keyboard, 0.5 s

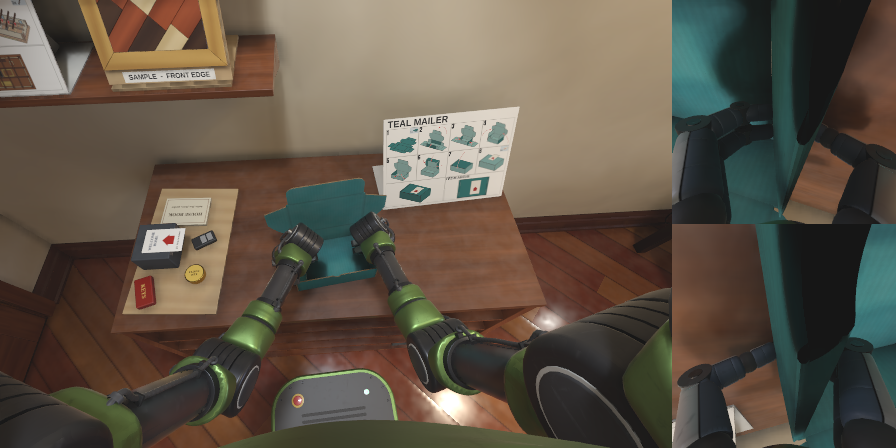R 92 955 452, -26 95 19, -95 -21 -23, 3, tips 0 -14 124, 12 6 129, -12 6 130. L -112 947 409, 16 95 28, -97 20 -15, 25, tips 0 25 128, 12 -18 130, -12 -16 130. Base. Camera 960, 0 87 49, 100 0 0

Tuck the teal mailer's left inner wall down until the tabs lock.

R> x3 L> a1 w1 x2 thumb 0 6 3 index 0 -4 2 middle 0 -4 2
